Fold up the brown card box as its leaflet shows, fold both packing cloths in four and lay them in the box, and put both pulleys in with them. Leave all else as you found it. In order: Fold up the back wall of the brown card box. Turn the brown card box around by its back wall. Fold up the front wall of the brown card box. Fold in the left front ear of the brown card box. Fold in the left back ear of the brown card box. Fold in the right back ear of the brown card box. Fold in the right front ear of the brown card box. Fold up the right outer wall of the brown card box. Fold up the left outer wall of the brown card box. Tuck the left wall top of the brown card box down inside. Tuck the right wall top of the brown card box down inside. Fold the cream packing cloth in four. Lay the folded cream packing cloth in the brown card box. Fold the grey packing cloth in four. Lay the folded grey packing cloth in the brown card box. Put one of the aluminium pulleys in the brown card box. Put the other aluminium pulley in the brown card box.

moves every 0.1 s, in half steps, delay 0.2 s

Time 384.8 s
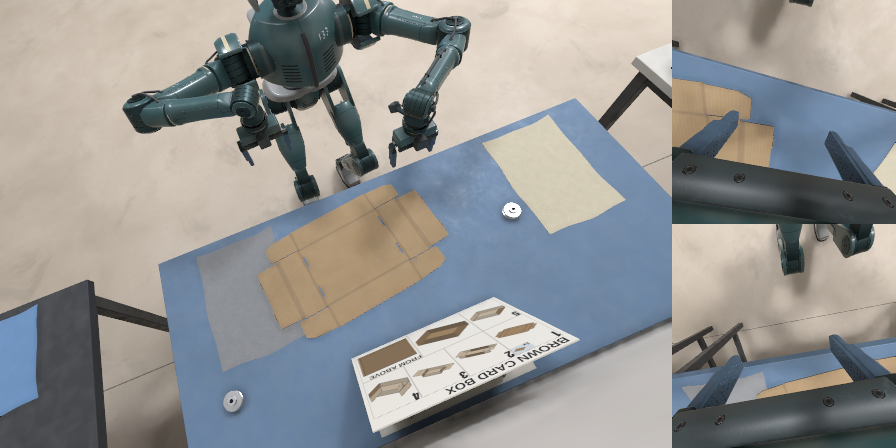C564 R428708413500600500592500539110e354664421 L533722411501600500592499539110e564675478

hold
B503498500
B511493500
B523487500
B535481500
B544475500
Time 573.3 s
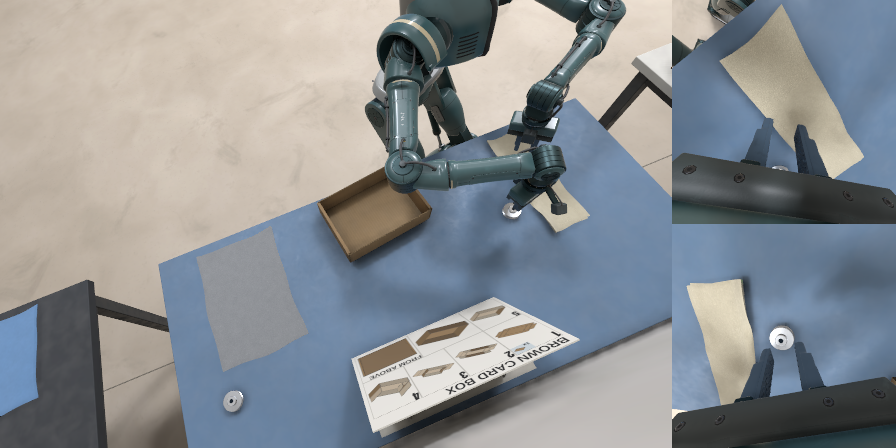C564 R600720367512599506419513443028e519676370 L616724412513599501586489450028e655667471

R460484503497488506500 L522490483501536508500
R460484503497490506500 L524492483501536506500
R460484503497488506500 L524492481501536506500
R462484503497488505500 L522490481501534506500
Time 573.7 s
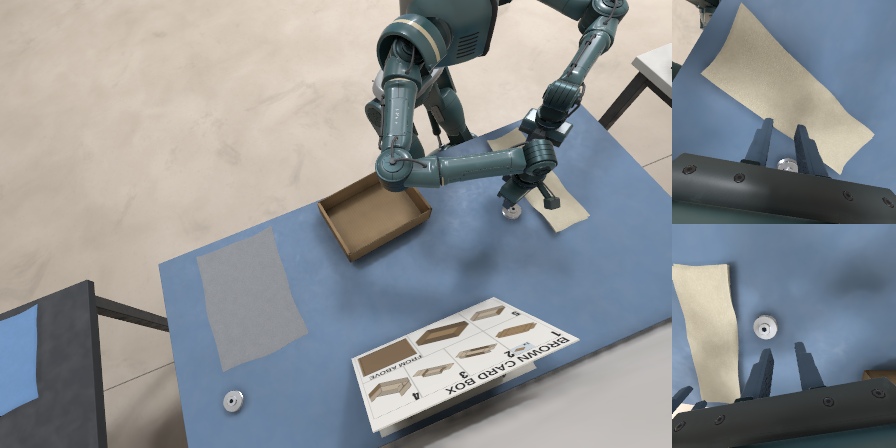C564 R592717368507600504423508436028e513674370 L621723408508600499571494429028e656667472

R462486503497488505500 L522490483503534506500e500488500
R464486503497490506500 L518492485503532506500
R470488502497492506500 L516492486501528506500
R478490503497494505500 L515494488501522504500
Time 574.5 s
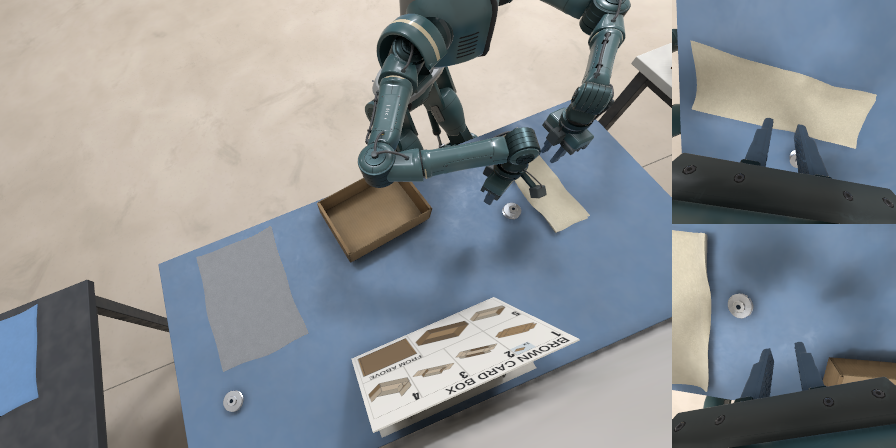C564 R579712369500600500432500426028e505671372 L628719402500600500538500407028e656665472

hold
hold
hold
L500518500500500498522
L500538500
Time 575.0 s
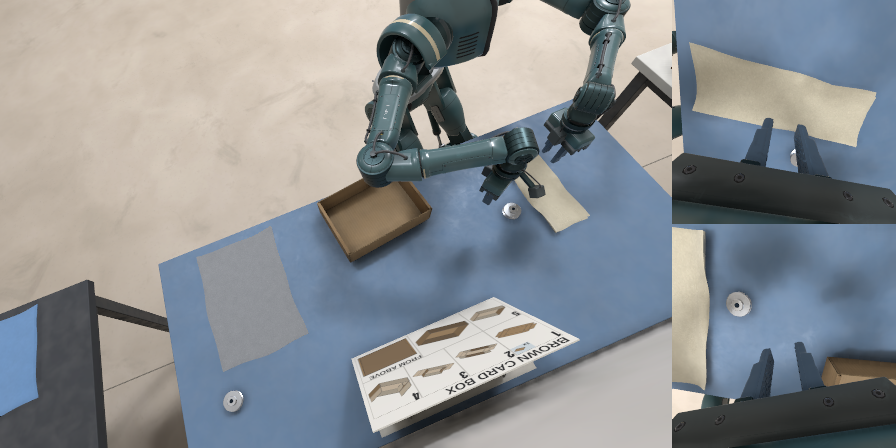C564 R579712369500600500432500426028e505671372 L628719402500600500538500407028e656665472

L498554500
L498560498
L498562498500502500500
L500564498
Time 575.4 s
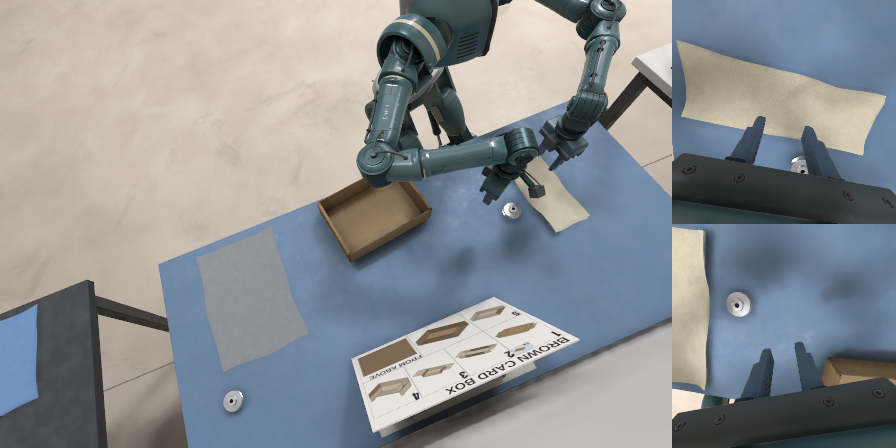C564 R579712369500600500432500426028e505671372 L628729402500600500538500407050e655671472

L500556500
L498546500
L500536498
L500530500e496508499
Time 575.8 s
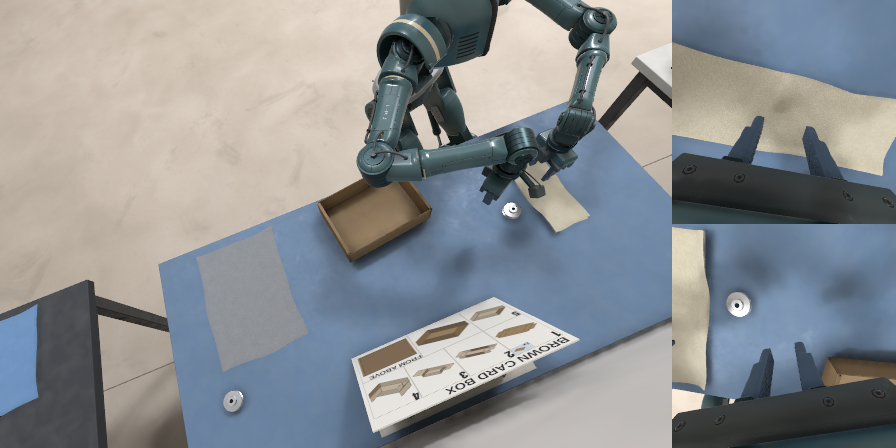C564 R579712369500600500432500426028e505671372 L628741402500600500537500407050e654677472

L500522500
L500518500
L500514500
L500510500
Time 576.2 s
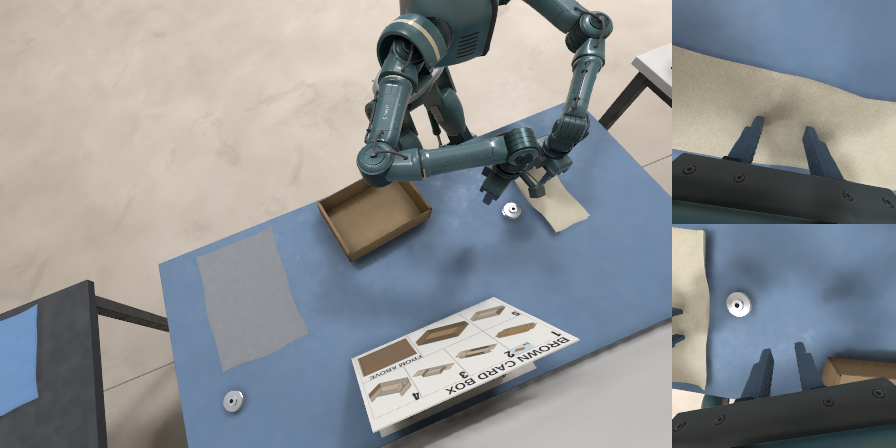C564 R579712369500600500432500426028e505671372 L628747402500600500537500407050e653679471

hold
hold
L500504500500500502497
L500504500500500500508
L500504500500500500497
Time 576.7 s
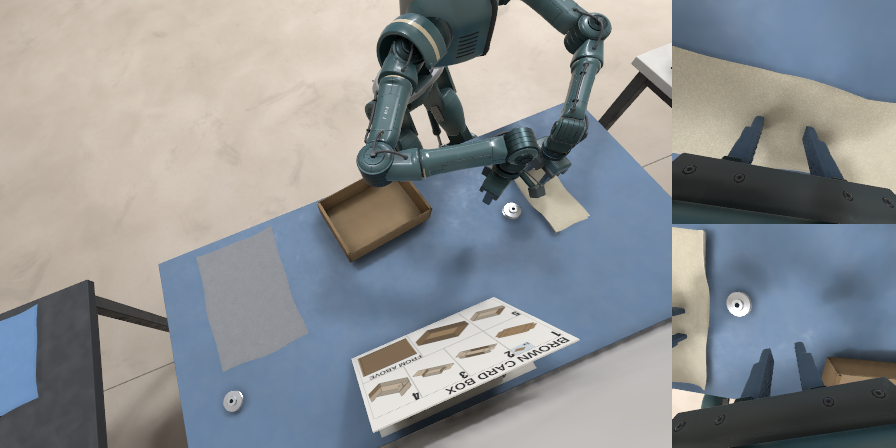C564 R579712369500600500432500426028e505671372 L628747402500600500537500407047e653679471

hold
L500504500500500500497
hold
L500504500500500500497
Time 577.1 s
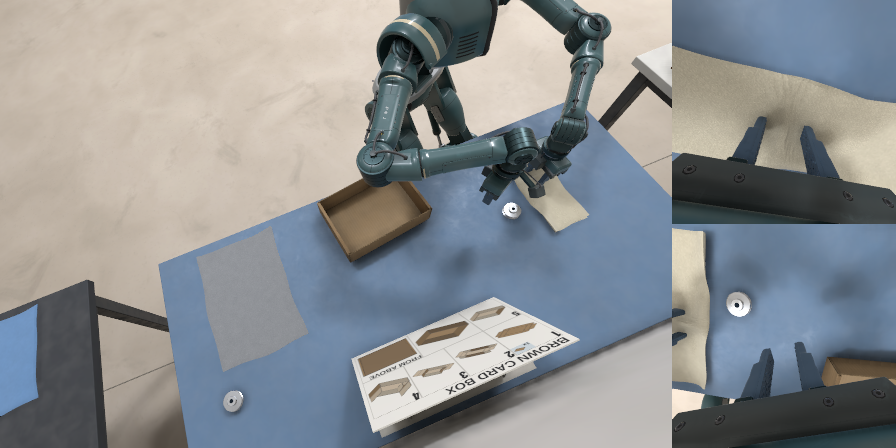C564 R579712369500600500432500426028e505671372 L628747402500600500537500407042e653679471

hold
L500504500500500500497
hold
L500504500500500500497
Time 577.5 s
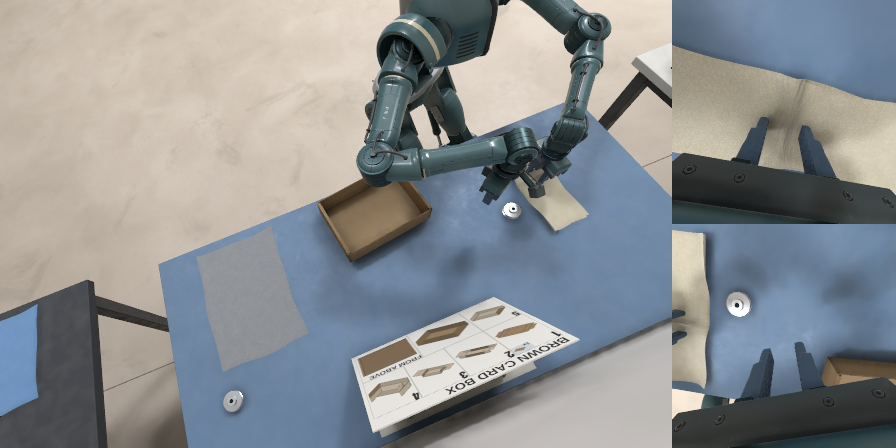C564 R579712369500600500432500426028e505671372 L628747402500600500537500407037e653679471

hold
L500504500500500500497
hold
L500504502500500500497
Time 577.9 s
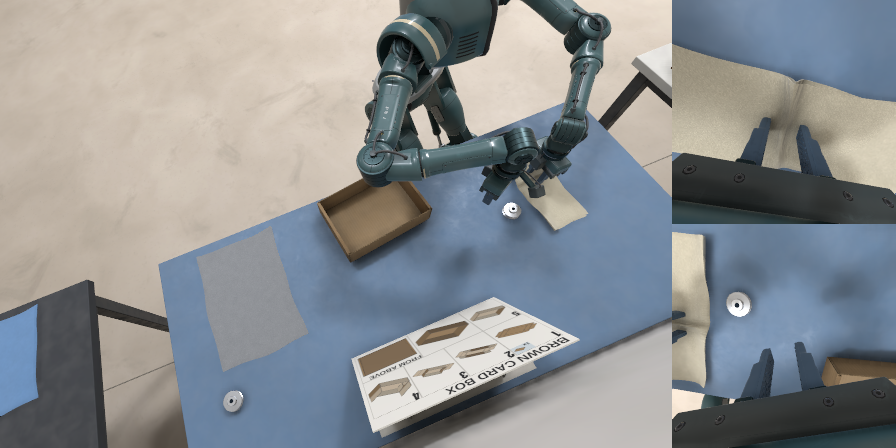C564 R579712369500600500432500426028e505671372 L628747402500600500537500407031e653679471

hold
L502504500500500500497
hold
L500504500500500500497
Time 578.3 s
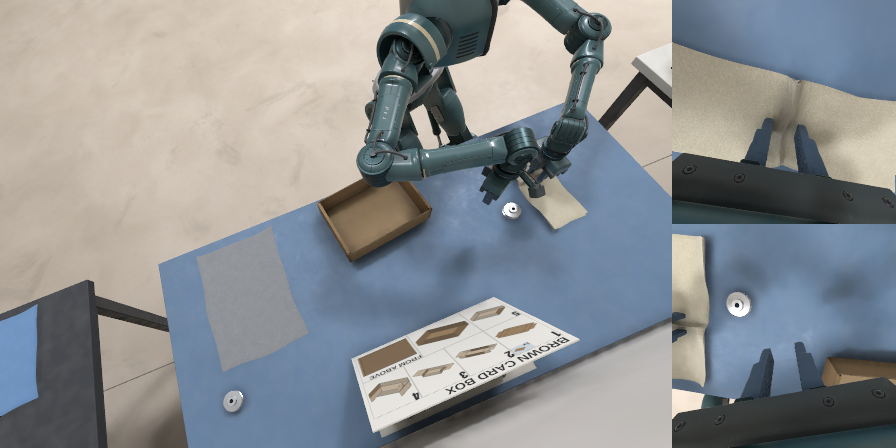C564 R579712369500600500432500426028e505671372 L628747402500600500537500407026e653679471

hold
L500504502500500500497
hold
L500504500500500500497
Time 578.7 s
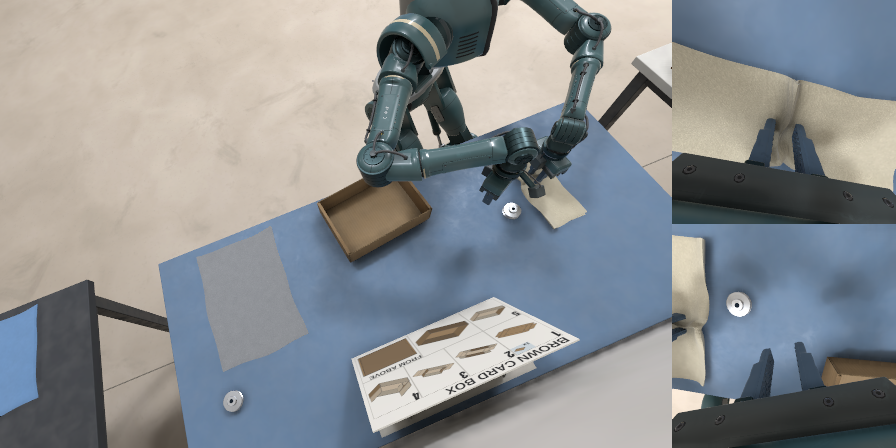C564 R579712369500600500432500426028e505671372 L628747402500600500537500407020e653679471

hold
L500506500500500500497
hold
L500504502500500500497
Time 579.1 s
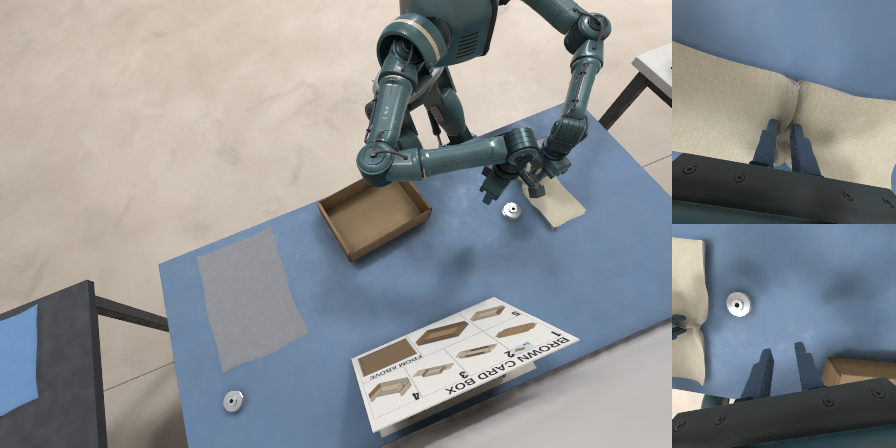C564 R579712369500600500432500426028e505671372 L628747402500600500537500407015e653679471

hold
L502506500500500502497
hold
L502504500500500500497
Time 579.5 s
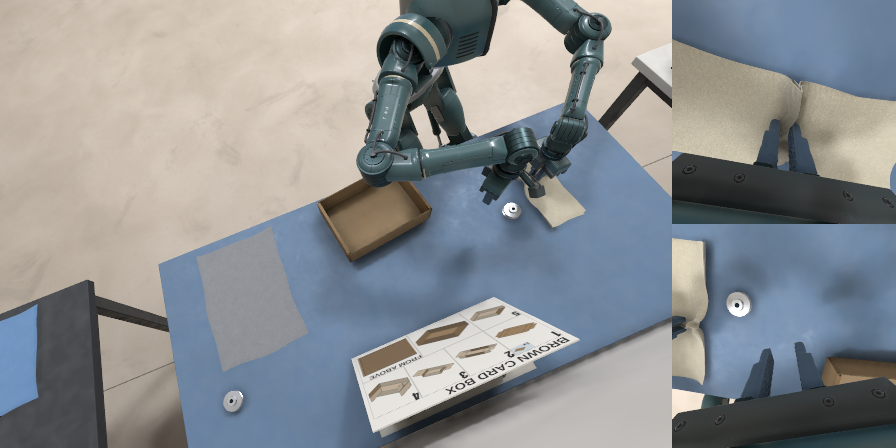C564 R579712369500600500432500426028e505671372 L628747402500600500537500407010e653679472

hold
hold
hold
hold
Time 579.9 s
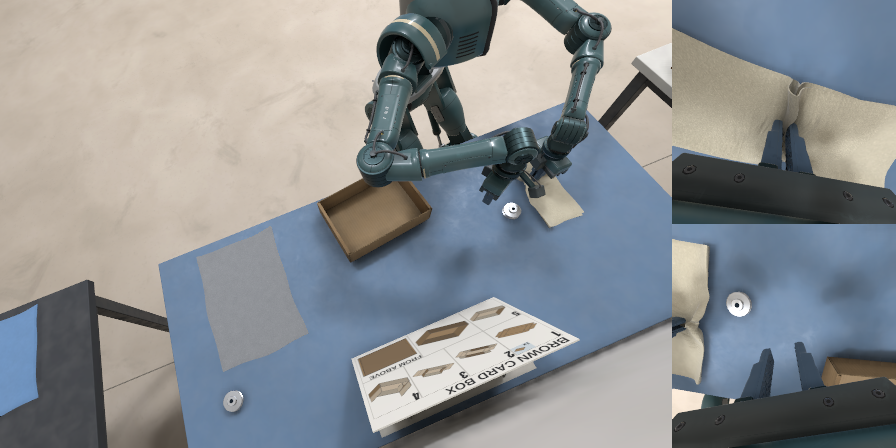C564 R579712369500600500432500426028e505671372 L628747402500600500537500407006e653679472

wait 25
L500500502500500500497
L500492502
L502480500
L500468500
L500464500
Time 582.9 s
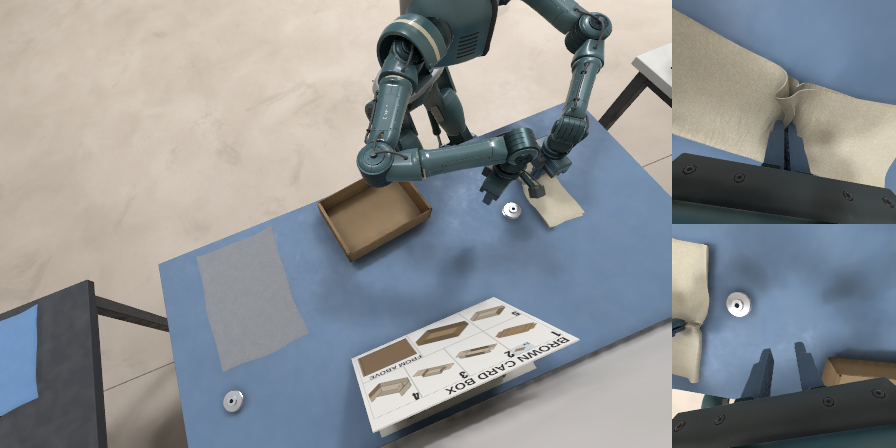C564 R579712369500600500432500426028e505671372 L628744402500600500537500407003e653679472

L500460500500500500506
L500458500
L500460500
L500460500
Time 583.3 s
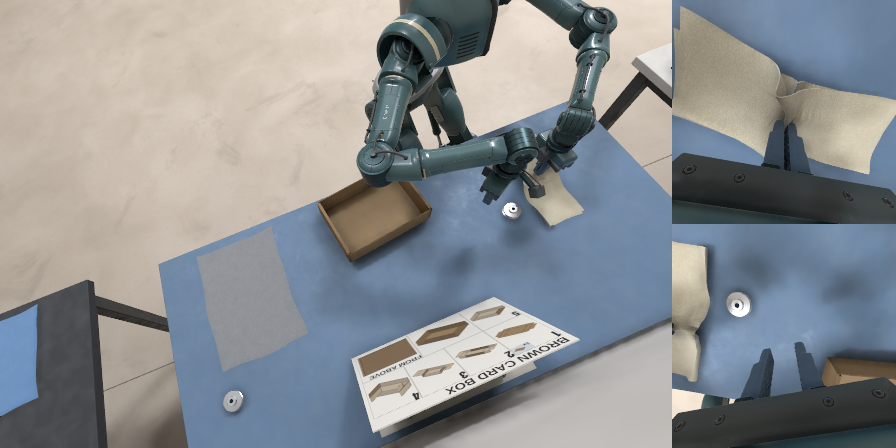C564 R579712369500600500432500426028e505671372 L628736402500600500537500407003e655675472

L500460500
L500460500
L500460502e504472499
L500460500
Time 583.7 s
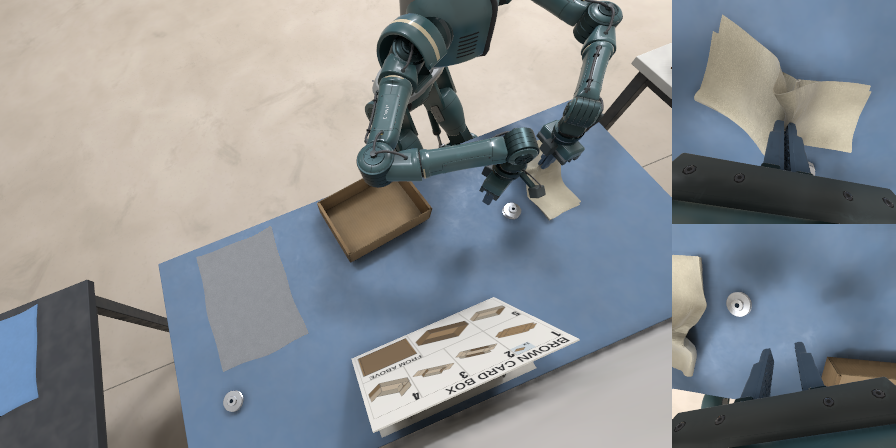C564 R579712369500600500432500426028e505671372 L628729402500600500537500407003e655671472

L500460500
L500460500
L500460500
L500460500
